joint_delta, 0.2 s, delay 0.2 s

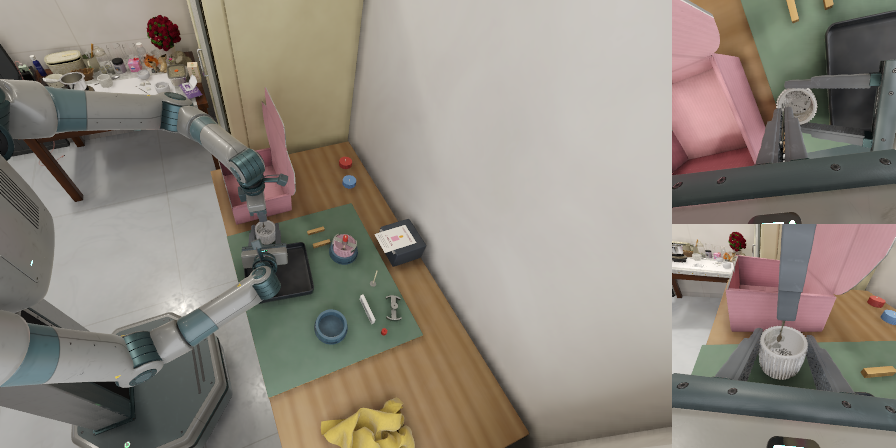R joints 12 -7 -13 84 -118 67 -73, 578 134 53, 22 91 -34, 97 -23 1, 65. L joints 58 29 -74 103 56 -100 58, 578 148 101, 8 12 -99, -16 -98 -13, 3. Torso joints 824. Base. Camera 488 -554 989, 27 54 -80, 92 -38 6

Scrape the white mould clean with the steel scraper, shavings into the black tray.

R498504500500493503505491 L499497489486496504517497 T499 B500500500
